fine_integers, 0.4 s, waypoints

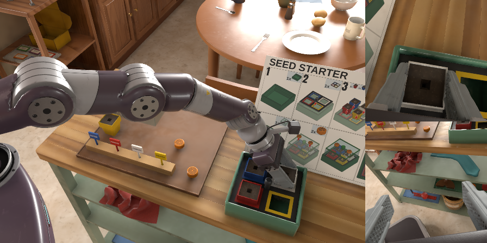R 290 -217 1024, 33 80 -50, 92 -40 -4, 94. L 705 65 914, 45 -45 -77, -70 -71 0, 50. Base. Camera 284 -286 1609, 25 66 -71, 92 -39 -4
28986,-21735,102384,-19505,-12481,-10906,9400,70484,6529,91427,25239,-10338,9158,5000,0,0,0

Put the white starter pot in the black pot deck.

28960,-21725,102391,-19499,-12479,-10909,9400,70508,6533,90805,25241,-10322,9202,3801,8,-4,-1
